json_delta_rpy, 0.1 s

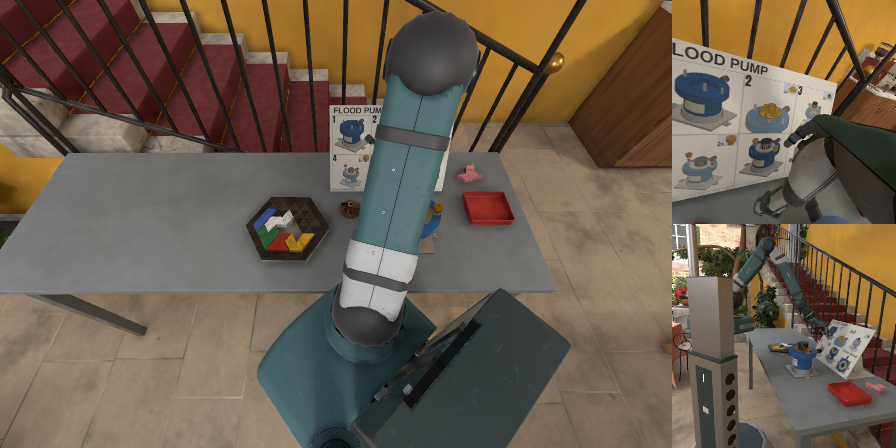R 369 -428 191, 32 6 -95, 16 -99 0, 55, tips 15 -1 125, 15 95 126, 6 44 74. Base. Head -41 57. Camera -8 127 853, 40 -36 -84, -66 -75 0

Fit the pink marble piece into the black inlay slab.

{"arm": {"position": {"x": -9.3, "y": -21.3, "z": -1.8}, "rotation": {"roll": 0.1, "pitch": 0.4, "yaw": -1.6}}}
